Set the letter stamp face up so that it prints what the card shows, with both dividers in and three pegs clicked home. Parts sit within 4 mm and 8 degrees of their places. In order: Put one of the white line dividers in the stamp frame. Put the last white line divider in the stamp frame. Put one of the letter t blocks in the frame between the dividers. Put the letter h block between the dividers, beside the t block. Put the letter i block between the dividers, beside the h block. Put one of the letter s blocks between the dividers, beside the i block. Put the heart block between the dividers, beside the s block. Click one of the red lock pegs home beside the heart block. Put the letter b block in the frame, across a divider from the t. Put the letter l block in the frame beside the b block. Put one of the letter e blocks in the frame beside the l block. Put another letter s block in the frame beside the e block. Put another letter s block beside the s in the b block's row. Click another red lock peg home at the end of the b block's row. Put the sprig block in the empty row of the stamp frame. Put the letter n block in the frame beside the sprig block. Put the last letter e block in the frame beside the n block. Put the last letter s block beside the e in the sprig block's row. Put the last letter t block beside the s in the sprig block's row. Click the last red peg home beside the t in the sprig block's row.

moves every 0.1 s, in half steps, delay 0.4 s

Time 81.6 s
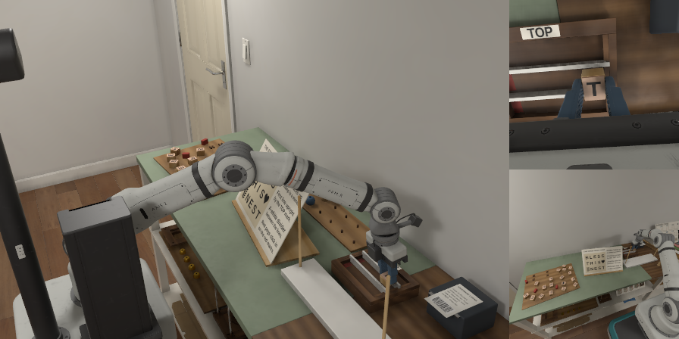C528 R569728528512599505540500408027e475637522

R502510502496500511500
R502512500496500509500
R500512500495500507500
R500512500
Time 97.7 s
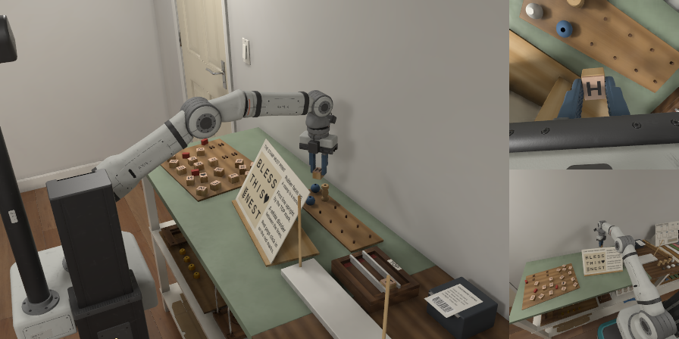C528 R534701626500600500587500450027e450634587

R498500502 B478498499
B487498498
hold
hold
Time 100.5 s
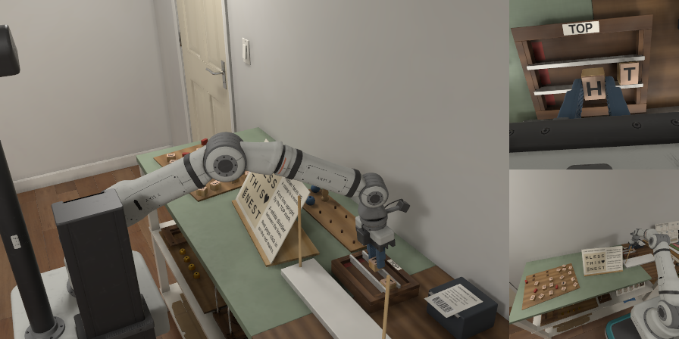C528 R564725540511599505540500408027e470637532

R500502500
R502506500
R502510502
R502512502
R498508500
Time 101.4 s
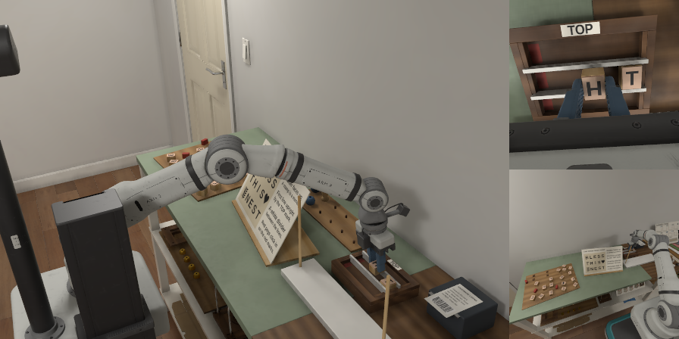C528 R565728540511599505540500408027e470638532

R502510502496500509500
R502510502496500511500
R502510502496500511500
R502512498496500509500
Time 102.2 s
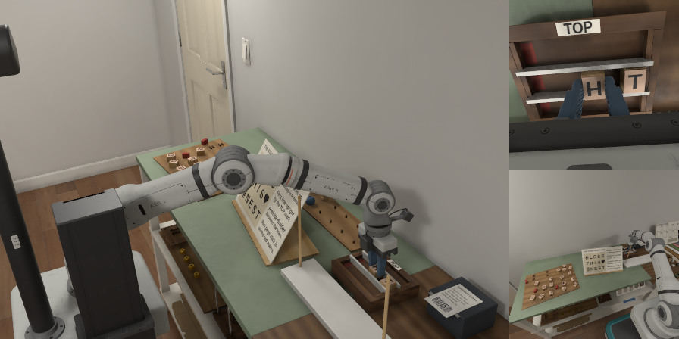C528 R565732540503600502540500408027e474646533

R504504491
R503502493
R501502496
hold
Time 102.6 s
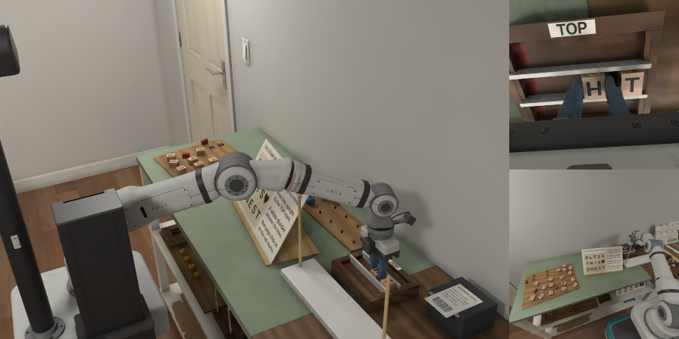C528 R565733538501600500540500408027e475650533

hold
R500502498498498500510
R500502498498498500504
R500502500500500500500
hold
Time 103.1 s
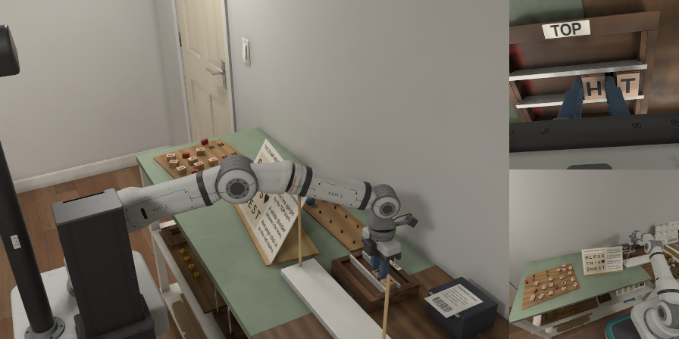C528 R566734537500600501539501408027e476652532

R500490500
R500468500
R498446511
R492438532500502500500
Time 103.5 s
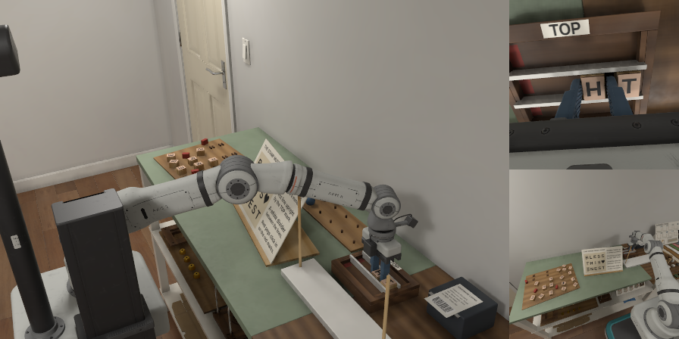C528 R566734537500600500540500408031e476652532

R483444562500504500500
R474458594500508500500
R468470615500510500500
R464480626500510500500
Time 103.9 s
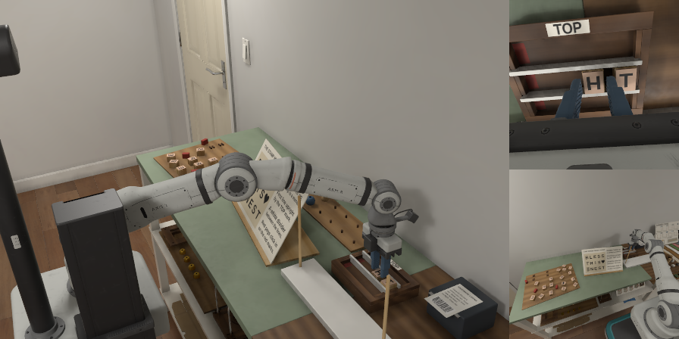C528 R566728538500600500539500408031e475649533

R464478626500508500500
R465468624500508500500
R468464614500508500500
R475470588500508500500
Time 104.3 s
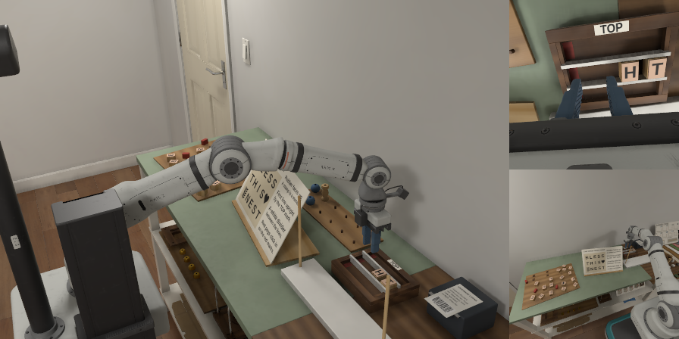C528 R561719554500600500535500406031e471641541

R484480558
R492490526
hold
hold
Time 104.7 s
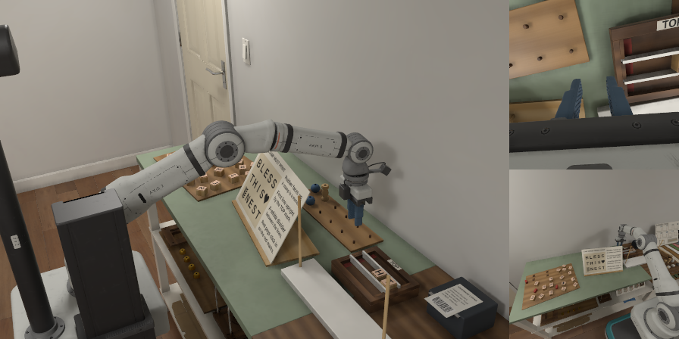C528 R554714579500600500529500404031e466637553

hold
hold
B506500499
B518500498
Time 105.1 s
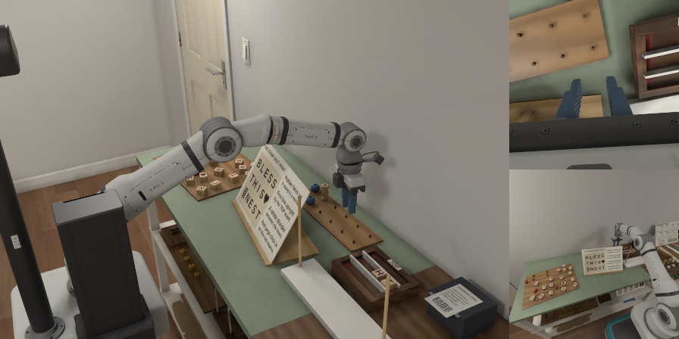C528 R552711587501600500527499404031e465636557

B530500496
R497500507500500500500 B534500495
B530500495
B518500496
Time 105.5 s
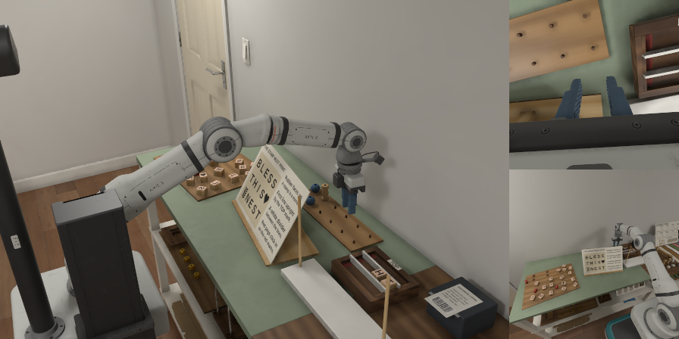C528 R552711587500600500527500404031e465636558

hold
hold
hold
hold
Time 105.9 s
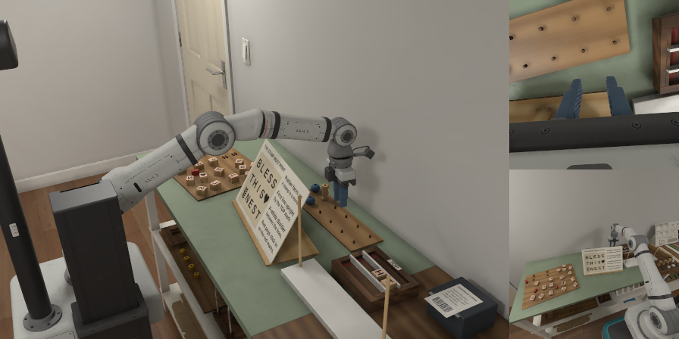C528 R546711598500600500527500404031e460636568

hold
hold
hold
R483482519500502500500 B500500500
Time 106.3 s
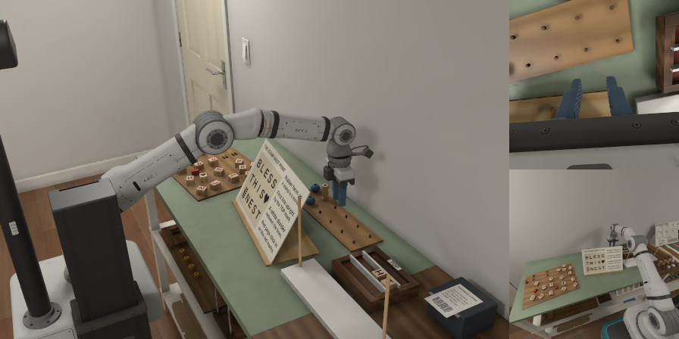C528 R546711598500600500527500404031e459636569

R466462539
R443436567500506500500
R430422584500506500500
R421414593500508500500
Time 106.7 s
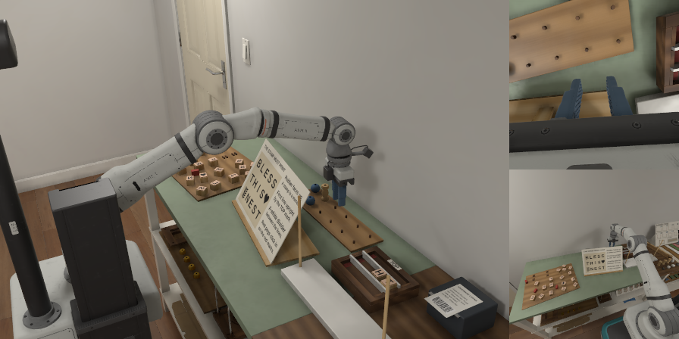C528 R546711599500600500527500404031e459636569

R419418592500508500500
R417424590500508500500
R415430591500508502500
R409440592500508502500
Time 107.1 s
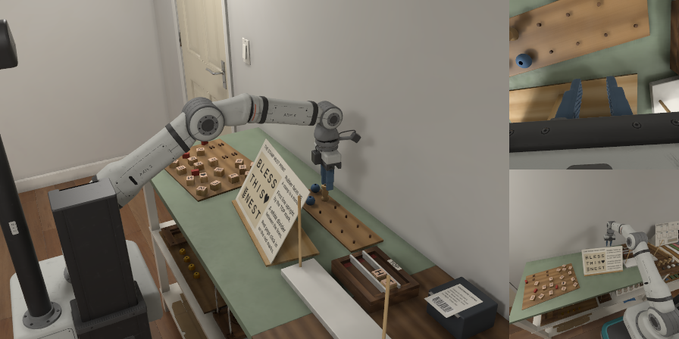C528 R536700610500600500523500403031e452627574

R404452590500508502500
R402470589500506500500
R402488587500506500500
R404510586500508500500
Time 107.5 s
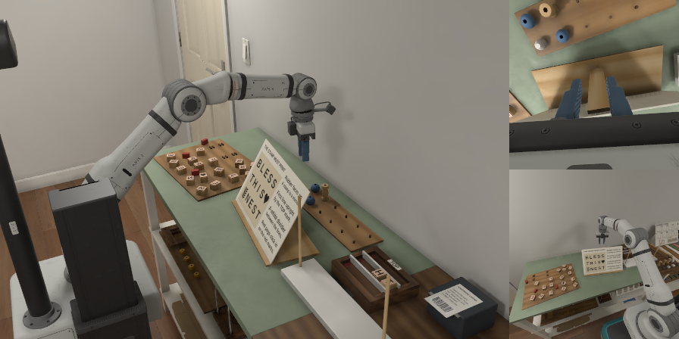C528 R519684629501600500518500402031e440616581

R410528587502508502500
R419546590502508502500
R429560592500508502500
R442574594500508500500
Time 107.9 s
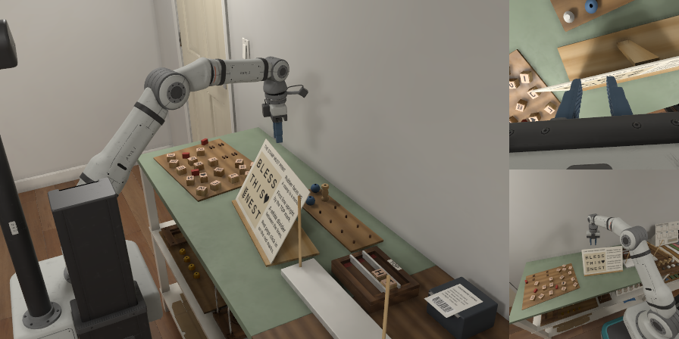C528 R500678647501600500513499401031e429610588

R454582594500506500500
R466586592502506500500
R478592591502508500500
R490600589502508500500
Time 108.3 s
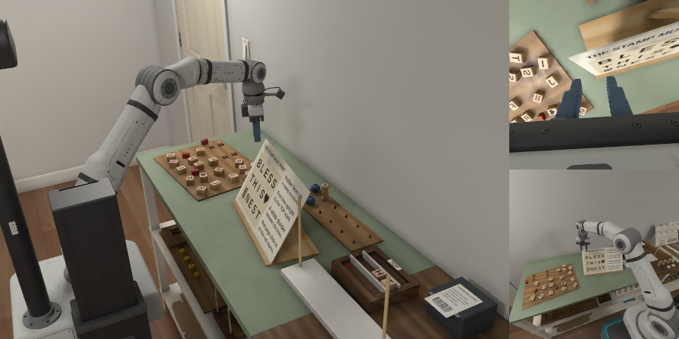C528 R483686665500600500507500400031e422612596

R497608584500506500500
R502602567500506500500
R504588546502504500500
R504562522
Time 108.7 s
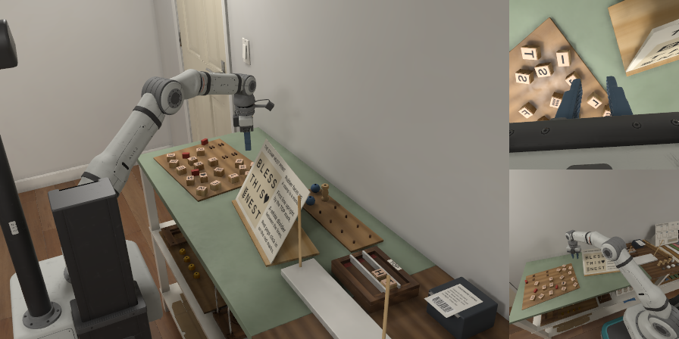C528 R475703683500600500502500400031e422625610

R503538508
R500516502
R500506500
hold
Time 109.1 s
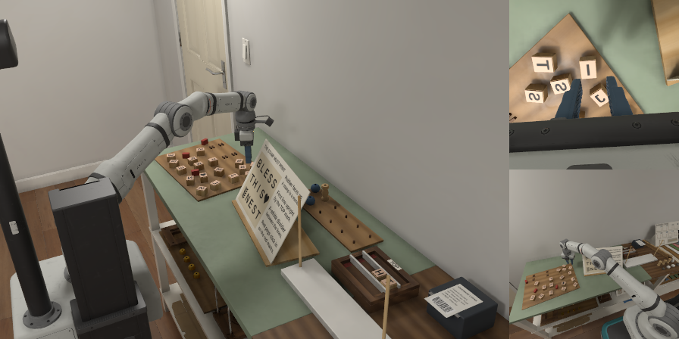C528 R475723697500600499498499400031e425648621

hold
R498514500500500500505
R496530503500502502500
R496538503
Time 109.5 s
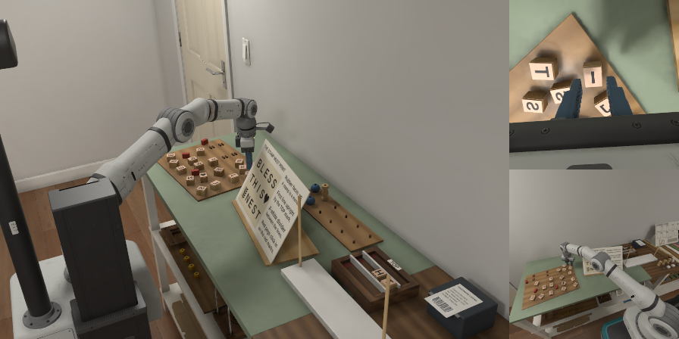C528 R475729698500600500498500400031e426651622

R499536504
R498530502
R498526500
R500514500
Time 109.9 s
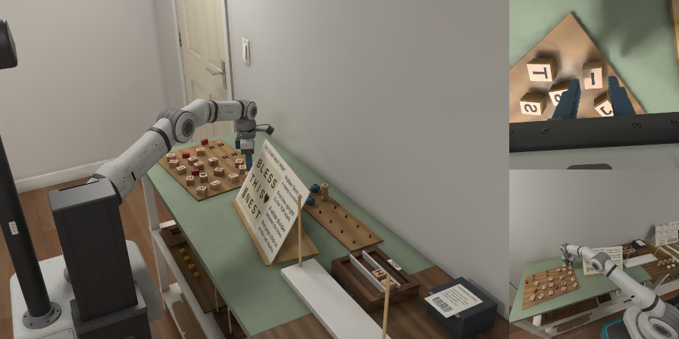C528 R475732699500600500497500400036e426652622

hold
hold
hold
R500500500500500500464
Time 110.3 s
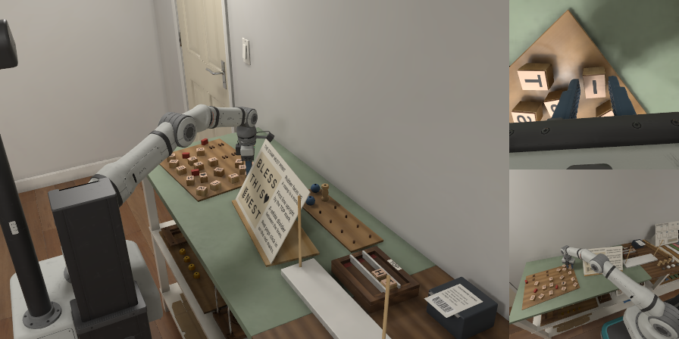C528 R475738699499600500497500400036e426656623

hold
hold
hold
hold
hold
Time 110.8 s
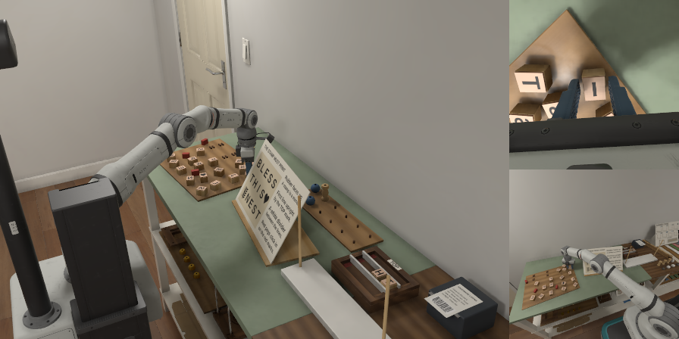C528 R475739699499600500497500400034e426656623

R500492500
R500480500
R500462500
R500448498
R498430490
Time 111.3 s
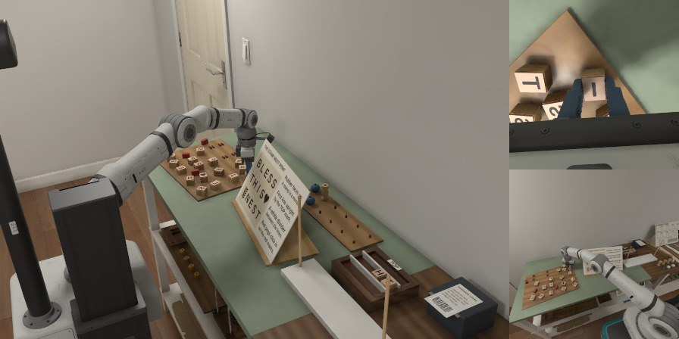C528 R475739699499600500497500400027e426657623

R493414475500498498500
R489396451500494498500
R487386429500492498500
R491388414500492500500
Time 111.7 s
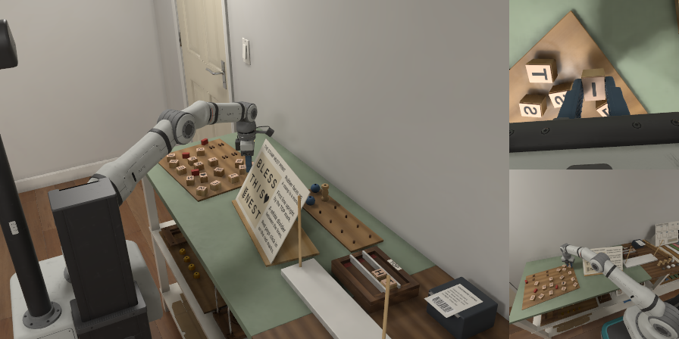C528 R475731699500600500497500400027e426653623

R498398407500492500500
R508410407500492498500
R521414405500492498500
R536416404498492498500
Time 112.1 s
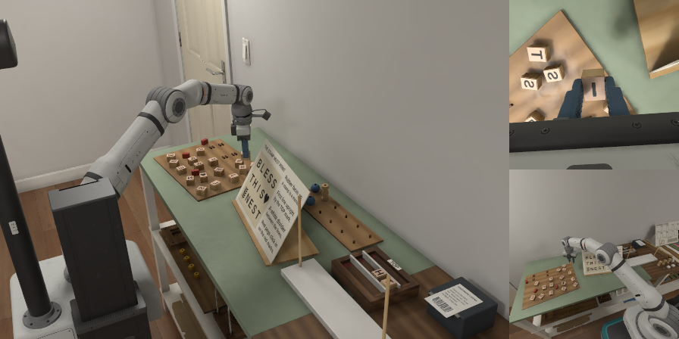C528 R473710688501600501501501400027e422632615

R549418402498492498500
R562426402500492498500
R574434401500492498500
R582444402500492498500
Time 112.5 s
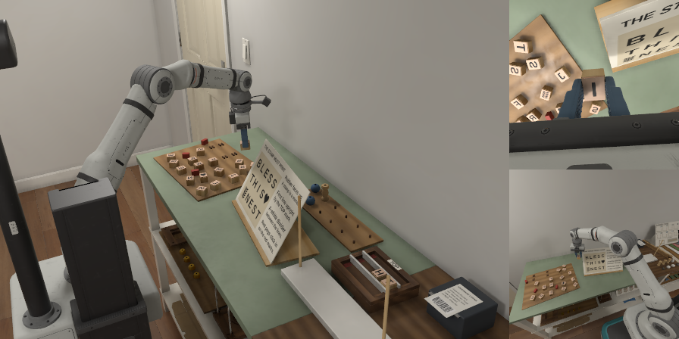C528 R475692670502600502506502400027e418612600

R590458403500492498500
R594472402499492496500
R596486401499492496500
R594500402499492496500
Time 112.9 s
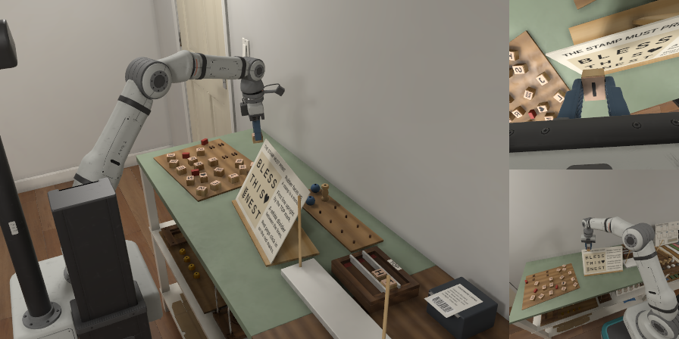C528 R488677650503600502512502401027e419603587

R592514400500492498500
R589528399500492498500
R587540397500492498500
R581552398499492496500
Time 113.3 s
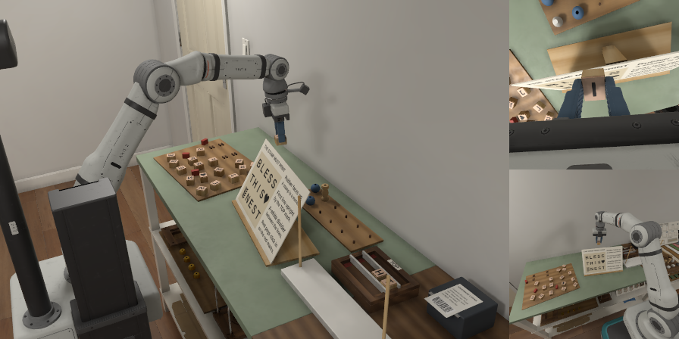C528 R507672630505600503518502402027e426603578

R575562395499492496500
R570570394499492496500
R568574392499492496500
R564578391499492496500
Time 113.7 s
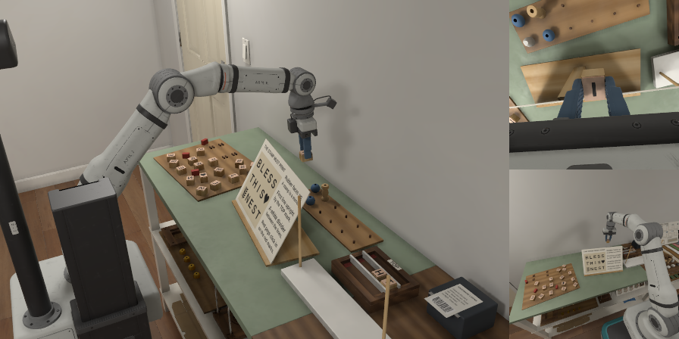C528 R525678609506600503524502403027e436607571

R561580389500492498500
R559578390500492498500
R559574390499492496500
R558572392499492496500
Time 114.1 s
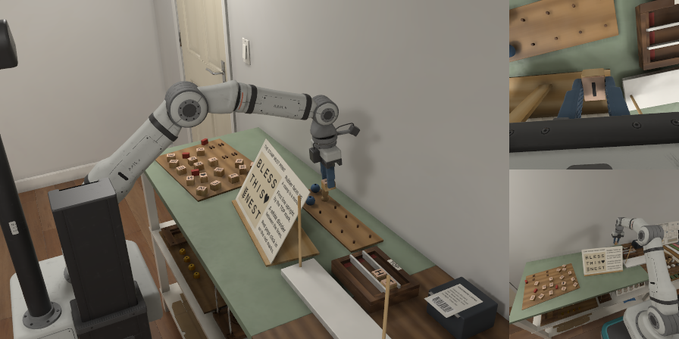C528 R539693588508600504529501404027e445613562

R558574392499492496500
R552572405500492498500
R540560426500494498500
R522546455
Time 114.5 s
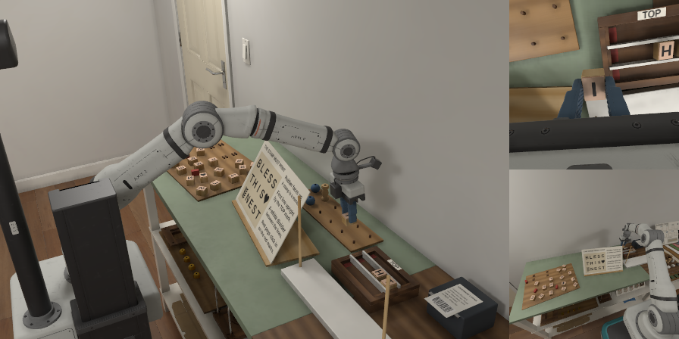C528 R551708565509599504535501406027e455624553

R509536482
R502526498
hold
hold
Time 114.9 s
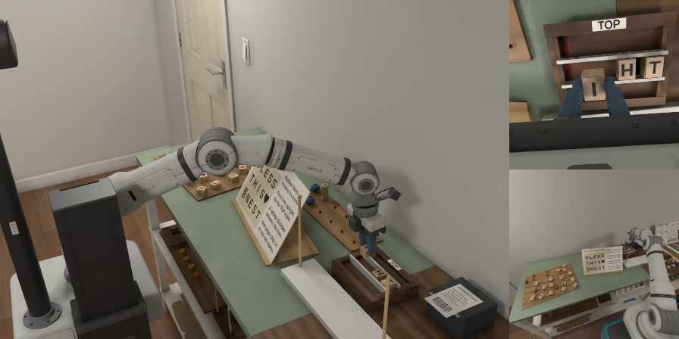C528 R560722548510599505540501408027e464638543

hold
R500500500
hold
R502504500
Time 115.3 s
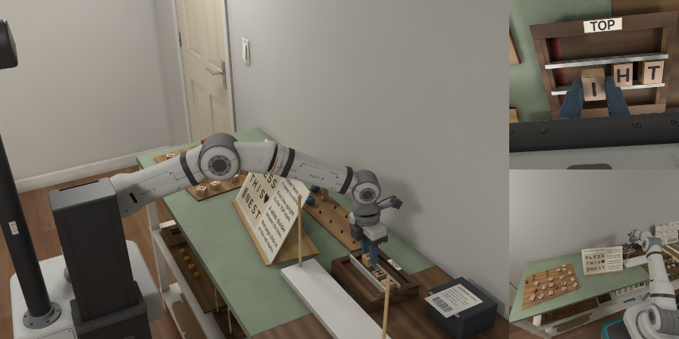C528 R561726547511599505540500408027e466641542

R502508500
R504512499
R502510500
R500508498
R496506499
R498504498
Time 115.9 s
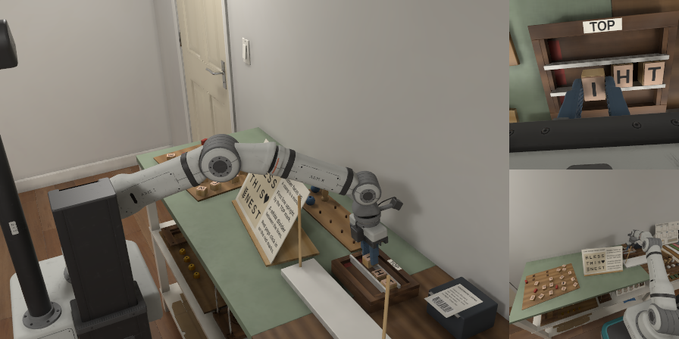C528 R561727546511599505539500408027e466642542

R500506500499500504500
R502508502497500509500
R502512502496500511500
R502512502496500509500
